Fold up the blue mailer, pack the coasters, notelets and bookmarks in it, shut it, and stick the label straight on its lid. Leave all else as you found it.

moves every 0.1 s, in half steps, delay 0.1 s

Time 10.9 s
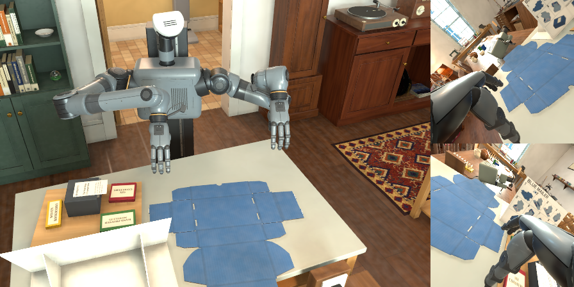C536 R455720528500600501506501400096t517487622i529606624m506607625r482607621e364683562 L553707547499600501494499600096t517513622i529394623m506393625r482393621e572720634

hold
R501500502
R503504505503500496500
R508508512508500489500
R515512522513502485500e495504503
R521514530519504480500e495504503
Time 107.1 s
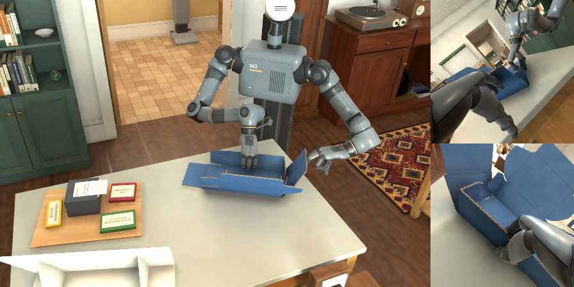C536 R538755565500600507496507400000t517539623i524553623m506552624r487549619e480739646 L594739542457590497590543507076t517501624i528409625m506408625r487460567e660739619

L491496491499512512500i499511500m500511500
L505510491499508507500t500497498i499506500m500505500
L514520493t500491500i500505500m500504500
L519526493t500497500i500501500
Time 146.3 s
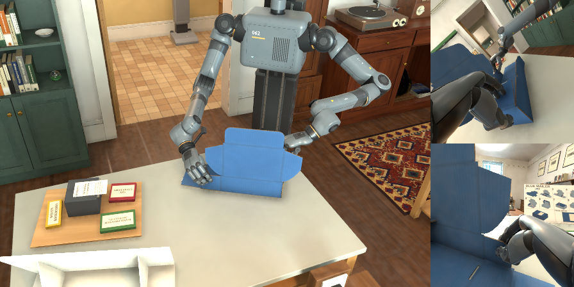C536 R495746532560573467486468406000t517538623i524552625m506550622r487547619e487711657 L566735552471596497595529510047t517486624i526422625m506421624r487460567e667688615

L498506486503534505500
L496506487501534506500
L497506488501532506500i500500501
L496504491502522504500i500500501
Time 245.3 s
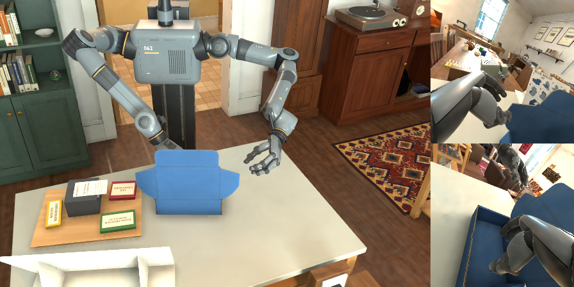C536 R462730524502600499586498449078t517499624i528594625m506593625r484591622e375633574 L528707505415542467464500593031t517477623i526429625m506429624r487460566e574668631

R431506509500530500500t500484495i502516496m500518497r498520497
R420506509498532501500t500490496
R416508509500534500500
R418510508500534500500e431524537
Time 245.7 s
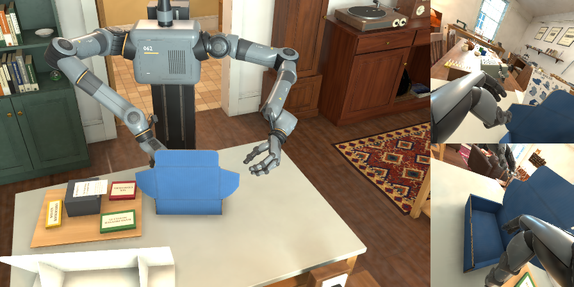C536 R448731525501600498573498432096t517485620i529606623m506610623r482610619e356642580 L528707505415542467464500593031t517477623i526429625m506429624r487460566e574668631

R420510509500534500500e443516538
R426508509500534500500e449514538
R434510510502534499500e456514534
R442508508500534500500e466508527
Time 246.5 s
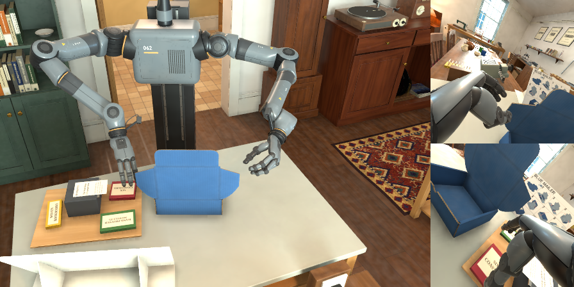C536 R420735529501600498529497404096t517484620i529606623m506611622r482610619e340648593 L528707505415542467464500593031t517477623i526429625m506429624r487460566e574668631

R486518502500534500500
R493512499500524500500
R497506499
R498502501501502502500
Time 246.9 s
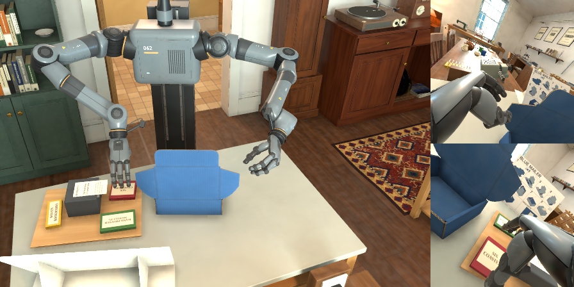C536 R417738529501600498509498400096t517484620i529606623m506611622r482610619e340652592 L528707505415542467464500593031t517477623i526429625m506429624r487460566e573668631

hold
R500500500500500500500i500503498m500499500
R499514498t500498499i501508496m500502499r500502499
R495536498m500502499
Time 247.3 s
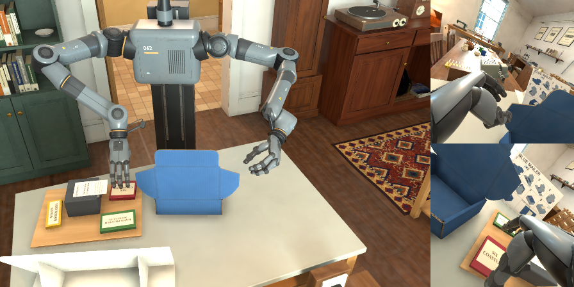C536 R417738529500600498508498400096t517483620i529606623m506611622r482611619e340652591 L528707505415542467464500593031t517477623i526429625m506429624r487460566e574668631

R495548498r500502499
R496548497e509522491
R499542498
R499534498
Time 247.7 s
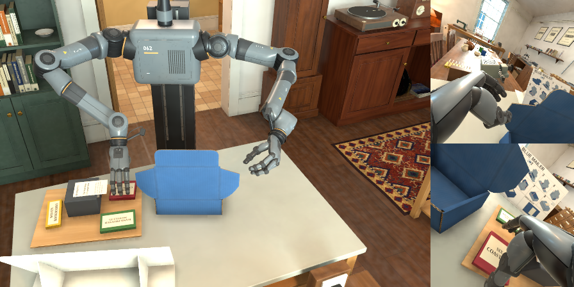C536 R416748529500600498508498400096t516482619i529610622m506613622r481613618e342658590 L528707505415542467464500593031t517477623i526429625m506429624r487460566e574668631

R500530500
R501526502
R500516500
hold
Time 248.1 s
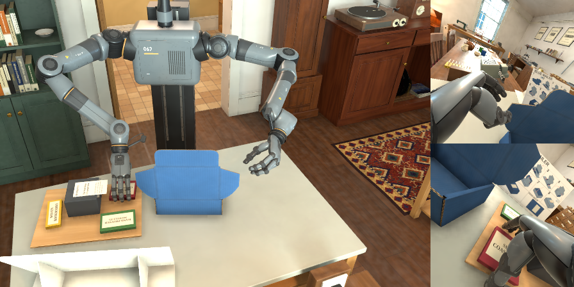C536 R416754529500600498508498400096t516482619i529610622m506613621r481613618e343662589 L528707505415542467464500593031t517477623i526429625m506429624r487460566e574668631

R500500500
hold
Ri500501499m500499500
Rt501505503i499492503m500495503r501495503
Ri499492503
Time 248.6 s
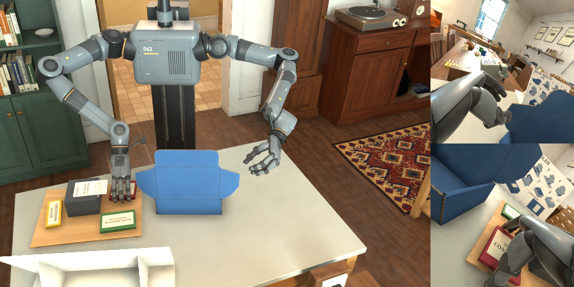C536 R416755528500600498508498400096t516482619i529607623m506612622r482612618e343662589 L528707505415542467464500593031t517477623i526429625m506429624r487460566e574668631

Rt500505503i499494502m500495503r501495503
Rt500506502i500502499m500494501r501494501
Rt500505502m500494500r501494500
Rt501500500
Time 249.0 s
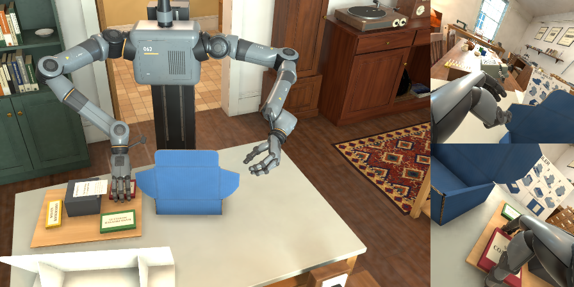C536 R416754529500600498508498400096t517487622i529601625m506604624r482603621e343662589 L528707505415542467464500593031t517477623i526429625m506429624r487460566e574668631

Rt500499500m500495500r500495500
Rm500495500r501495500
Rm500494500r501494500
Rm500494500r500495500
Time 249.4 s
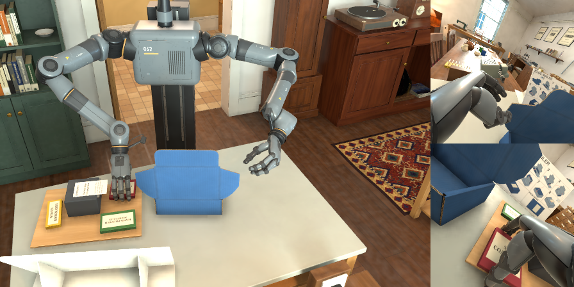C536 R416754528500600498508498400096t517486621i529601625m506599624r483598621e343662589 L528707505415542467464500593031t517477623i526429625m506429624r487460566e574668631

Rm500494500r500500501
Rm500494501r500501500
Rt500502501i500502500m500499501r500499500
Rt500510503i500497501m500497501r500499500
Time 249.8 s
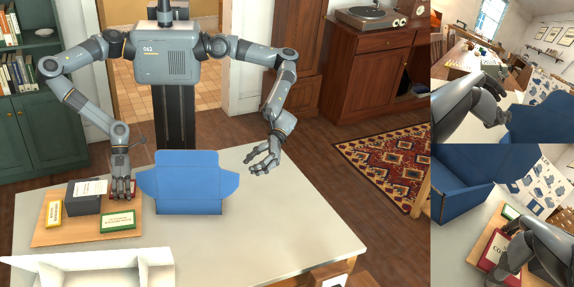C536 R416754528500600497508497400096t517485621i529601625m506597625r483598621e343662589 L528707505415542467464500593031t517477623i526429625m506429624r487460566e574668631

Rt500518504i500493502m500495500r500498500
Rt500522505i499490503m500493500r500497500
Rm500492500
Rr500496501
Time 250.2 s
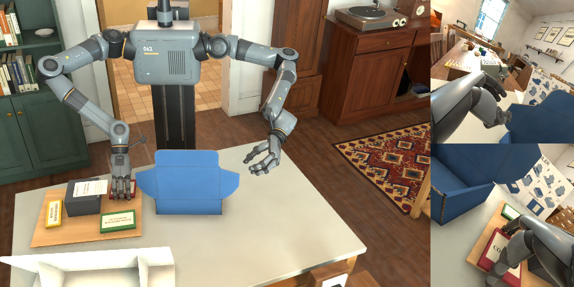C536 R416754529500600498508498400093t517488621i528598626m506597625r483597621e343661589 L528707506415542467464500593031t517477623i526429625m506429624r487460566e574668631

Rr500495501
hold
Rr500496500
hold
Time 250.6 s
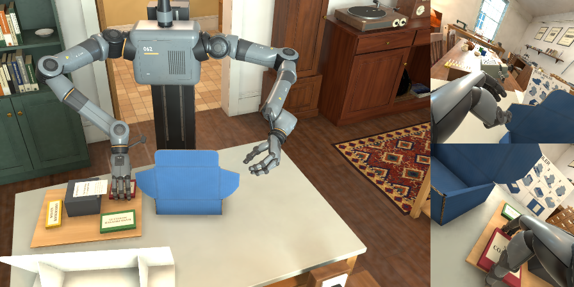C536 R416754529500600498508498400092t517489623i528598626m506597625r483597621e343661589 L528707505415542467464500593031t517477623i526429625m506429624r487460566e574668631

hold
hold
Rm500492500r500495501
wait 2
R499496498
R500488500
R500482500
R500480500
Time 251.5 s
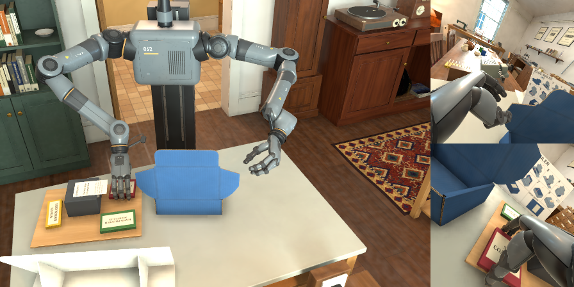C536 R416753529500600498508498400091t517489623i528598626m506597625r483597621e342660590 L528707505415542467464500593031t517477623i526429625m506429624r487460566e574668631

R500474500
R500466500
R501458502e494468505
R501454502500496500500t500517504
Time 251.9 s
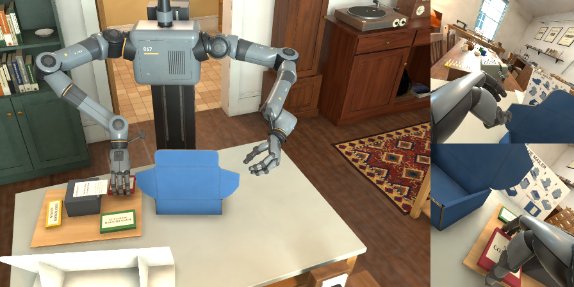C536 R416745529500600498508498400091t517489623i528598626m506597625r483597621e341656591 L528707505415542467464500593031t517477623i526429625m506429624r487460566e574668631

R510462502500484500500
R520474504501470502500
R535480508501464502500
R550478507500464500500
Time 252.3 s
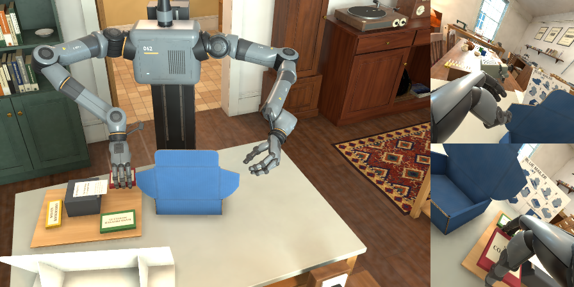C536 R419739529500600498524498403092t517489622i528598626m506597625r483597621e341651591 L528707505415542467464500593031t517477623i526429625m506429624r487460566e574668631

R562476510500464500500e524482480
R571472510500464500500e532478474
R578472509500464500500e535474470
R580472506500464500500
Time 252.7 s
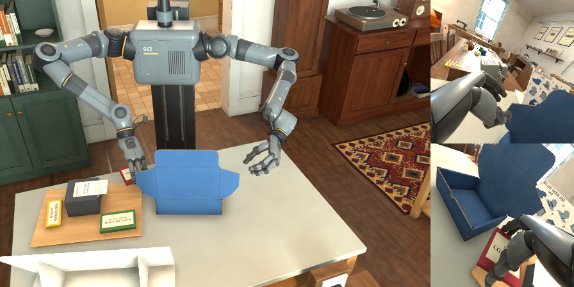C536 R434734531500600498550498413092t517489622i528598626m506597625r483597621e347646586 L528707505415542467464500593031t517477623i526429625m506429624r487460566e574668631

R581474503500464500500
R581476503500464500500
R579476498499464498500
R575478495499464498500e563462474
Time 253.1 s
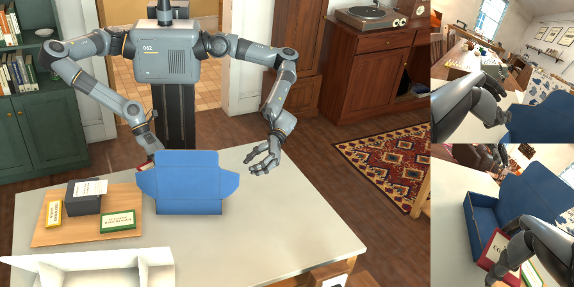C536 R454728532501600499574498433092t517489622i528598626m506597625r483597621e359641579 L528707505415542467464500593031t517477623i526429625m506429624r487460566e573668631

R568482494500464500500e576450477
R562484490500464500500
R549488487500468500500
R538492486500474500500e573456496
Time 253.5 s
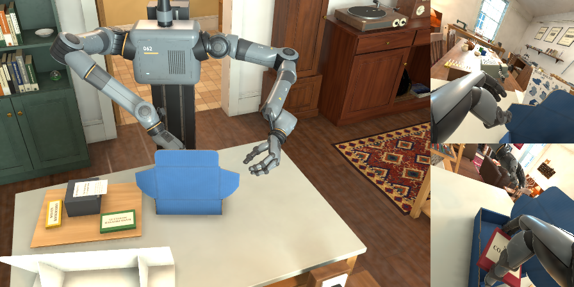C536 R466725530501600499588498453092t517489622i528598626m506597625r483597621e377629575 L528707505415542467464500593031t517477623i526429625m506429624r487460566e574668631

R532494484498474501500e540498492
R530498484498470501500
R525510479500468500500
R522532472502474499500
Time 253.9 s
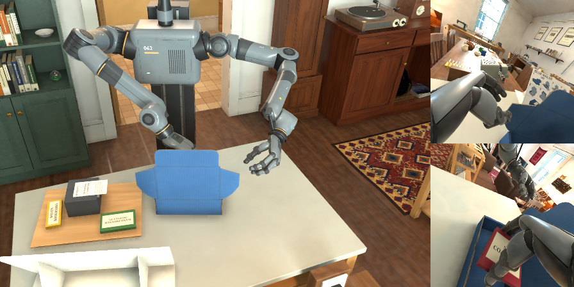C536 R474725527502600499596498473092t517489622i528598626m506597625r483597621e381637571 L529707506415542467464500593031t517477623i526429625m506429624r487460566e574668631

R519544471500486500500
R512530483498494501500
hold
hold
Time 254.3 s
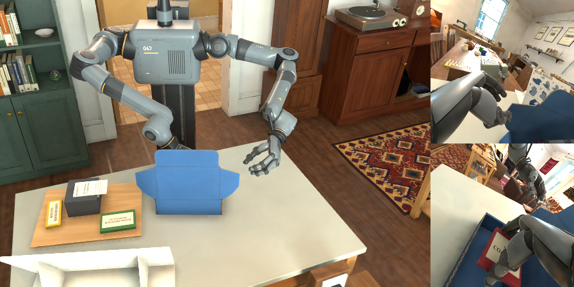C536 R477731522502600500599498483092t517489622i528598626m506597625r483597621e384647570 L529707505415542467464500593031t517477623i526429625m506429624r487460566e574668631

hold
hold
R497532499t500517504i500493502
R497562499e513534496
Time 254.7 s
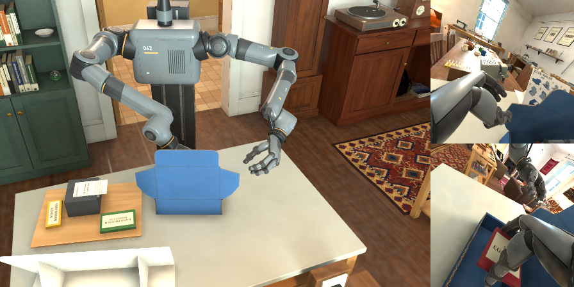C536 R477732522502600499599498483092t517489622i528598626m506597625r483597621e384649570 L528707505415542467464500593031t517477623i526429625m506429624r487460566e574668631

R497574499e517540499
R497570499e517542499
R498564501
R500554500
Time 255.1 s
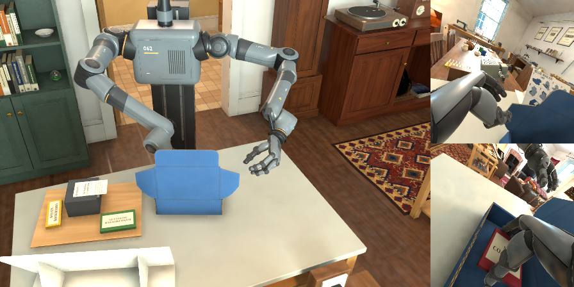C536 R477748522502600500599498483092t517488622i528598626m506596625r483596621e388658569 L528707505415542467464500593031t517477623i526429625m506429624r487460566e574668631

R500540500
R500528500
R500514500
hold
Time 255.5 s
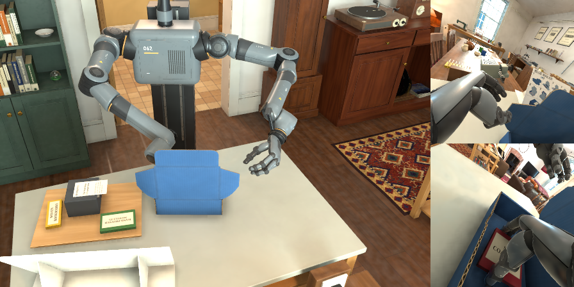C536 R477756522502600500599498483093t517487622i528597626m506596625r483596621e389663570 L528707505415542467464500593031t517477623i526429625m506429624r487460566e574668631

Ri501494501m500494500r500497500
hold
Rt500514503i500496501m500495500r500498500
Rt500505501i500499500m500499500r500499500
R498502501t500499500i500501500m500501500r500501500
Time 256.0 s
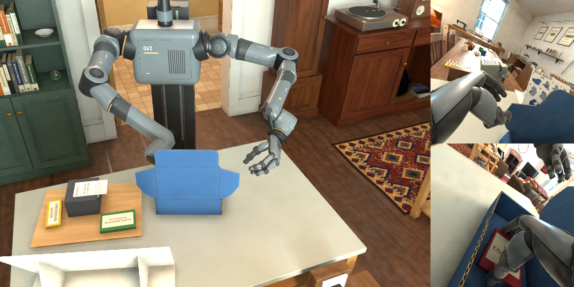C536 R477756522503600499599497483093t517487622i528598626m506596625r483596621e389663570 L528707505415542467464500593031t517477623i526429625m506429624r487460566e574668631

R498500501i500502500m500502500r500502500
R498498501t500499499i500502499m500502500r500502500
R500496500t500499499i500502499m500503500r500503500
R500490500t500495498i501506498m500507500r499506500
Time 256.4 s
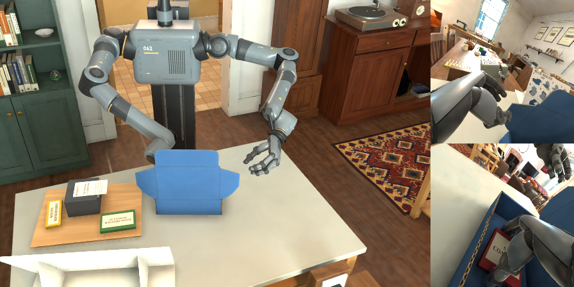C536 R477755522502600500599498483096t517485621i528600625m506599625r483599621e389663570 L528707505415542467464500593031t517477623i526429625m506429624r487460566e574668631

R501474502t500496499i501508498m500511499r499509499
R501456502t500499500r499509499
R500440500t500502501i500504499e486456498
R500428500t500503501e486448498
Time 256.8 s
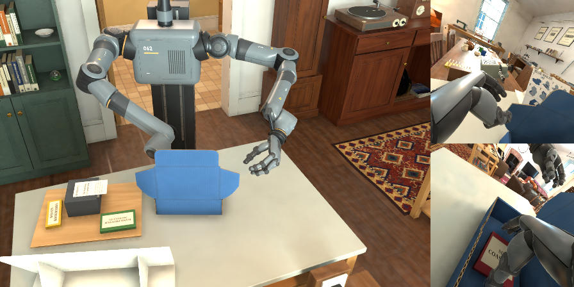C536 R477747522502600499599498483096t517483620i529607623m506609624r482609620e387656569 L528707505415542467464500593031t517477623i526429625m506429624r487460566e574668631

R500422500e487450500
R496426502500502500500e484448503
R479450512500516500500i500501499e479432508
R458474520502528499500e483410515
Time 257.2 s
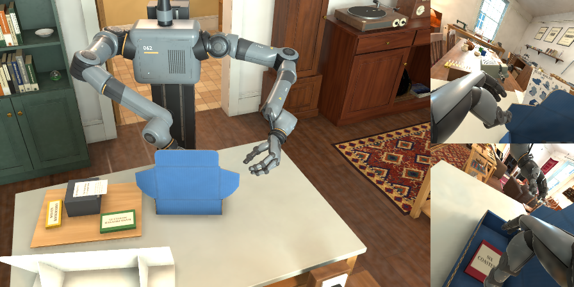C536 R475732523502600499598498478096t517485621i529607623m506609624r482609620e383643570 L528707505415542467464500593031t517477623i526429625m506429624r487460566e573668631

R453490522502526499500e493412519
R454496520502518499500
R457500521502514499500e461484512
R455502517502514499500e420532509
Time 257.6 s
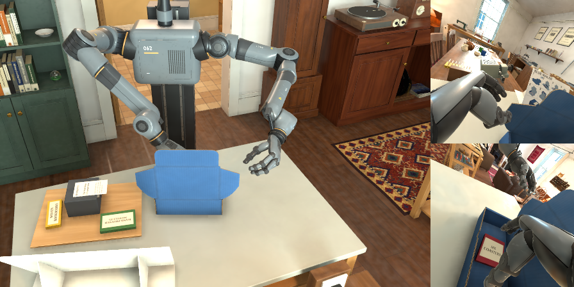C536 R465730527502600499593498463096t517485621i529604624m506609624r482609620e379630574 L529707506415542467464500593031t517477623i526429625m506429624r487460566e574668631

R437504517502520499500e393558518
R414502519500526500500
R398502518500530500500
R394504511500532500500
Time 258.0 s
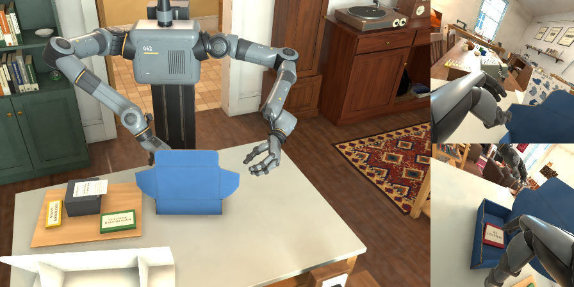C536 R444731531502600499582498443096t517485621i529604624m506609624r482609620e355641581 L528707505415542467464500593031t517477623i526429625m506429624r487460566e574668631

R396506496500532500500
R401508479500534500500
R410510461501536502500e465506532
R424508443501536502500
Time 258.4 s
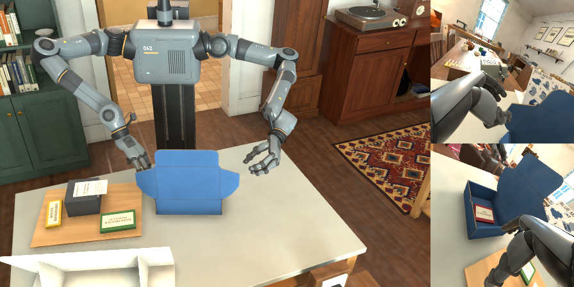C536 R425732527501600498567498426096t517485621i529604624m506609624r482609620e341644591 L528707505415542467464500593031t517477623i526429625m506429624r487460566e574668631

R444506425500536500500
R462506412500536500500
R479506406500536500500
R495506401500538500500e546518458
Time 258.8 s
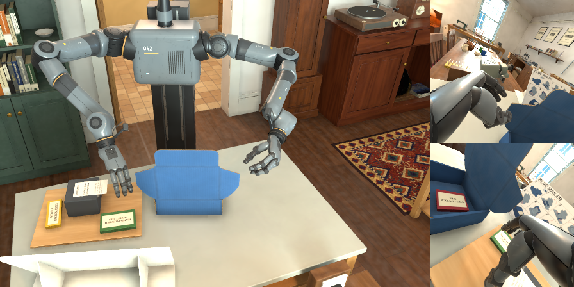C536 R416734508501600499544498410096t517485621i529604624m506609624r482609620e345648588 L528707505415542467464500593031t517477623i526429625m506429624r487460566e574668631

R507508408500536500500e559524452
R516512417498532501500e559528456
R514514442498524501500
R508506476498512501500 L500500500501500502500
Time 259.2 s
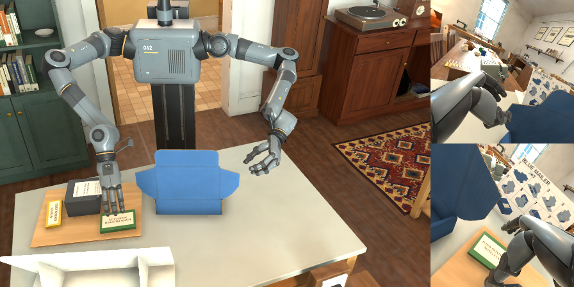C536 R418737491500600499521499402096t517485621i529604624m506609624r482609620e357653579 L529707505415542467464500593031t517477623i526429625m506429624r487460566e574668631

hold
hold
hold
R496526495t500501501i500503499m500499501r500499500
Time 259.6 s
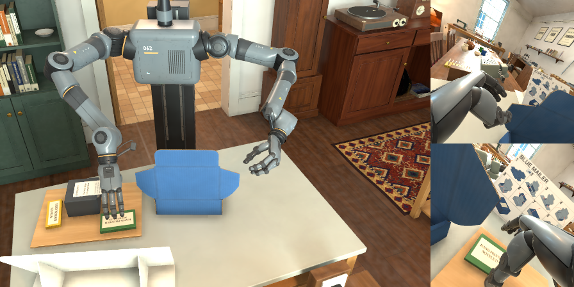C536 R418737490500600498520498402096t517485621i529604624m506609624r482609620e357653578 L528707505415542467464500593031t517477623i526429625m506429624r487460566e573668631

R492550493
R494556496m500499500
R496550497 L498500501
R500542500
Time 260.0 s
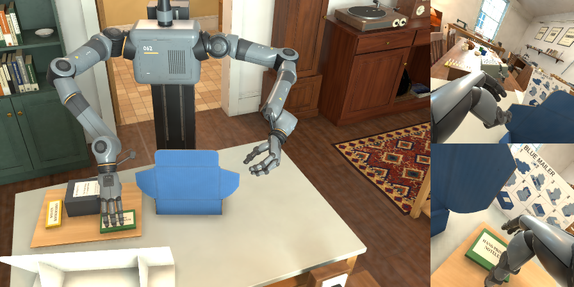C536 R417748490500600498520499402096t517486621i529607623m506608624r482608620e359661578 L528707505415542467464500593031t517477623i526429625m506429624r487460566e573668631

R500536500
R503530501e510516497
R500524500
hold
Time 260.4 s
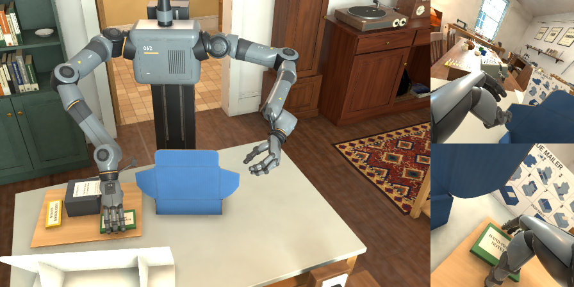C536 R417754489500600498520498402096t517486621i529607623m506608624r482608620e361665577 L528707505415542467464500593031t517477623i526429625m506429624r487460566e573668631

hold
R500500500
hold
Rt500503501i500497501m500498501r500497501
Rt500505502i499495502m500495501r500495501
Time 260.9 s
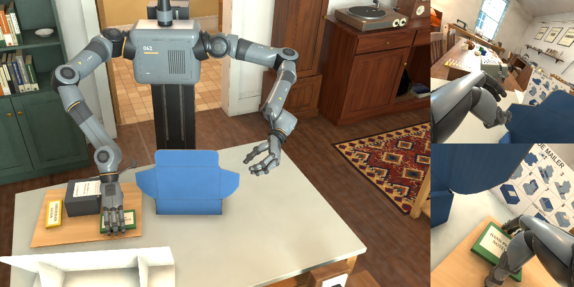C536 R417755490500600498520498402096t517486621i529606623m506608624r482608620e361665577 L528707505415542467464500593031t517477623i526429625m506429624r487460566e573668631

hold
Rm500495500r500495500
Rt500506501i499494500m500496500r500496500
Rt500506501m500496500r500496500
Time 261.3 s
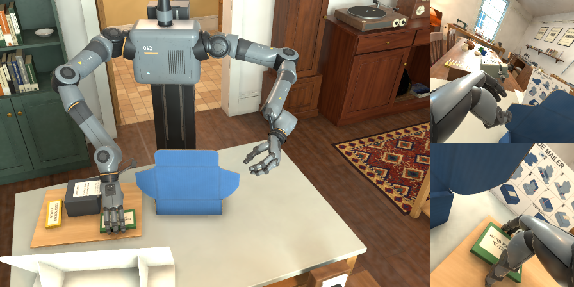C536 R417755490500600498520498402095t517490623i529601625m506602625r483601621e361665577 L528707505415542467464500593031t517477623i526429625m506429624r487460566e573668631

Rt500506501m500495500r500495500
Rt500507501i500496500m500495500
Ri499495500m500495500r500495500
Rt500506500i499494500m500495500r500495500
